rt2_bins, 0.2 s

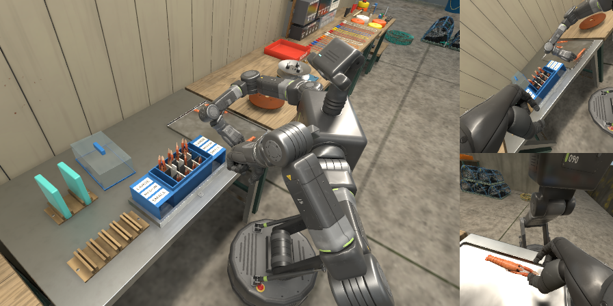R 287 -203 908, -26 -37 -89, -81 58 -1, 12, tips 15 28 124, 15 65 125, 7 44 74, -10 41 66, -22 39 59. L 261 303 1236, 0 0 -100, -65 76 0, 9, tips 15 -30 124, 16 -65 126, 6 -43 74, -10 -40 66, -21 -40 59. Base. Camera 300 783 1753, 2 -73 -68, -99 -9 7

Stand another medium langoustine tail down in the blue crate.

0 131 133 128 128 128 125 224 128 128 128 128 128 128 128 128 128 128 128 128 128 128 128 128 128 128 128 128 128 230 128 128 128 128 128 128 128 128 128 128 128 128 128 128 128 128 128 128
